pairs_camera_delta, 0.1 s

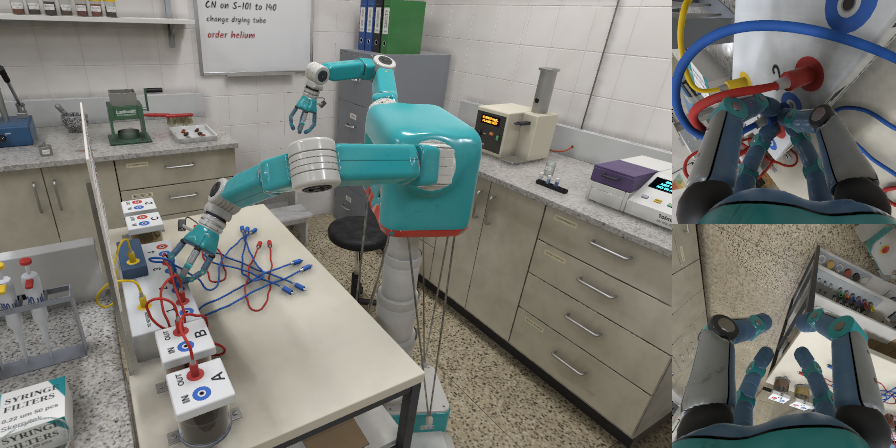R -138 -364 1649, -33 86 39, 9 44 -89, 34, tips 0 -24 124, 24 0 123, 0 24 123, -24 0 123. L -351 123 978, -45 88 -17, -28 4 96, 3, tips 0 1 119, 14 0 121, 0 -15 121, -6 0 121. Base. Camera 649, 4 -90 -44

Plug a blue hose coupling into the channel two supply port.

R: position x=+0 y=+0 z=+0 grip=+1 index index_x=+0 index_y=+0 index_z=+0 middle middle_x=+0 middle_y=+0 middle_z=+0 ring ring_x=+0 ring_y=+0 ring_z=+0 | L: position x=+0 y=+6 z=+2 rotation rx=+1.0 ry=+0.1 rz=-0.1 grip=-3 thumb thumb_x=+0 thumb_y=-19 thumb_z=-16 index index_x=-31 index_y=+0 index_z=-25 middle middle_x=+0 middle_y=+32 middle_z=-25 ring ring_x=+34 ring_y=+0 ring_z=-32 | base forward=+0 left=+0 turn_left=+0.0
